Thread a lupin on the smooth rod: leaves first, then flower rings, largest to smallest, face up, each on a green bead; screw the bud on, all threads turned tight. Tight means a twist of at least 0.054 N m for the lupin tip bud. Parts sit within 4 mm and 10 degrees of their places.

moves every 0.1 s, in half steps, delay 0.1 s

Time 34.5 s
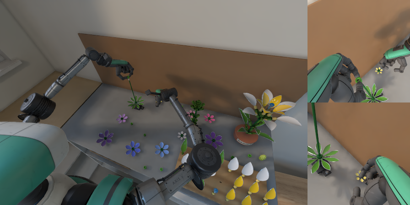C550 R486671390470595499495500600012t518528607i517566608m506543574r490540566l479539559e528625286 L451626403522595479431500427003t518466606i518442608m506455562r490457556l478459551e362608344

R412510440500476500500 L500534500
R411510439500476500500 L499550498
R409512440498476501500e500500500 L499570498e481530502
R409512440498476501500 L498582501
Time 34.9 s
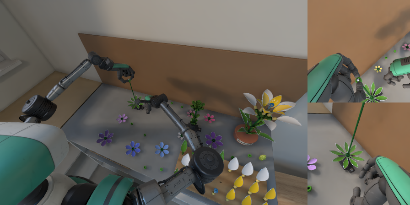C550 R469673379470595494480500598012t518528607i517566608m506543574r490540566l479539559e529627283 L451633403523595479431500427003t518466606i518442608m506455562r490457556l478459551e360612345

R409512440500476500500 L500586500t501494497i502508495
R408514438500476500500 L500588500
R409514440498476501500 L500588500
R409514440497476500500 L500588500
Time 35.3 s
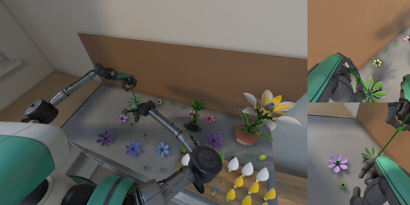C550 R448676365472595489462500593012t518528607i517566608m506543574r490540566l479539559e528628285 L451653403522595479431500427003t518466606i519442608m506455562r490457556l478459551e357622345

R411514439500476500500 L500586500e495536497
R411514439500476500500e482508528 L499586498e496534495
R411514439500476500500 L499576498e499532496
R409512440500476500500 L500566500e502528493
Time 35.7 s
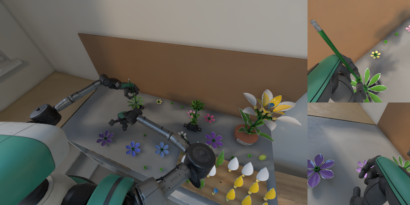C550 R433679354474595484449500586012t518528607i517566608m506543574r490540566l479539559e525630289 L451668403522595479431500428003t518466606i519442608m506455562r490457556l478459551e357628344

R411516439498478501500 L500546500
R416514445498480501500 L500528500
R432512455500482500500 L500512500
R452508467500488500500
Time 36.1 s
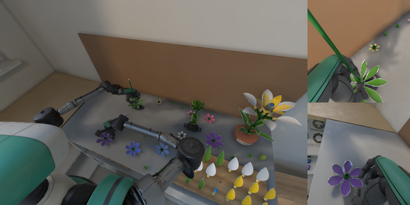C550 R413682341477595480435500576012t518528607i517566608m506543574r490540566l479539559e517634298 L451679403522595479431500428003t518466606i519442608m506455562r490457556l478459551e357632343

R476504483500494500500 L500500500
R492500494
hold
hold
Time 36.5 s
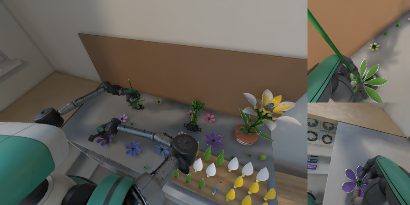C550 R408683338478595479432500573012t518528607i517566608m506543574r490540566l479539559e515635299 L451679403522595479431500428003t518466606i519442608m506455562r490457556l478459551e357632343

hold
R497512513
R492524522
R490534526
R491532523
